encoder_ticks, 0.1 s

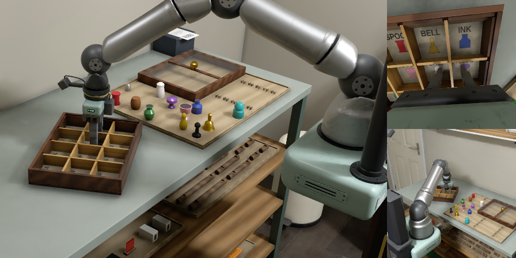R joints -21 61 15 66 -17 55 10, 614 324 25, 0 0 -100, 49 -87 0, 44. Torso joints 526. Camera -344 1392 834, 46 -75 -47, -83 -56 8
1806,2744,2224,2803,1858,2671,2159,44,526

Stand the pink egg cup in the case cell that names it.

1806,2743,2224,2804,1857,2670,2159,54,526
